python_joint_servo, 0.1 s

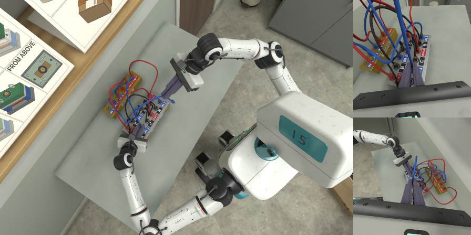R joints 117 1 -70 60 -69 82 -8, 470 160 385, 13 60 -79, 98 -21 0, 5. L joints 53 82 -48 105 -69 58 -37, 504 319 111, 44 -54 -72, -78 -62 -2, 8. Torso joints 326. Base. Camera 249 290 1085, 17 -14 -97, -65 -76 0
right.servo_j([2.037, 0.017, -1.217, 1.056, -1.199, 1.435, -0.144])
right.gripper.move(0.005)
left.servo_j([0.923, 1.431, -0.840, 1.832, -1.211, 1.015, -0.643])
left.gripper.move(0.008)
torso.move(0.326)
base.move(0.000, 0.000, 0.000)

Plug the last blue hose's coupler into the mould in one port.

right.servo_j([2.035, 0.019, -1.217, 1.059, -1.200, 1.433, -0.143])
right.gripper.move(0.000)
left.servo_j([0.922, 1.431, -0.840, 1.831, -1.210, 1.016, -0.643])
left.gripper.move(0.024)
